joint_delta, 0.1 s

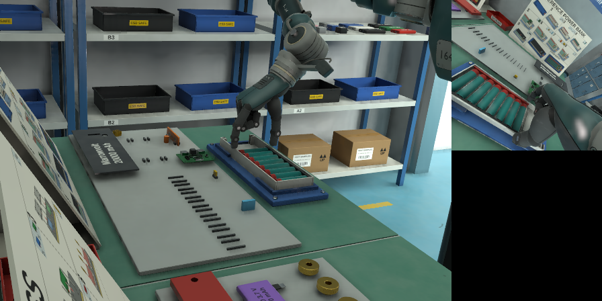R joints 99 59 -123 132 34 -64 93, 457 -151 50, 2 1 -100, 100 0 2, 51, tips 15 2 125, 15 92 125, 6 44 66, -10 40 58, -22 41 52. Torso joints 665. Base. Camera 987 770 419, -42 -84 -35, -90 42 7

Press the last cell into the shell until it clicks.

R500500500500500500500501t500499500i500501500m500500506r500500504l501499504 B500500500
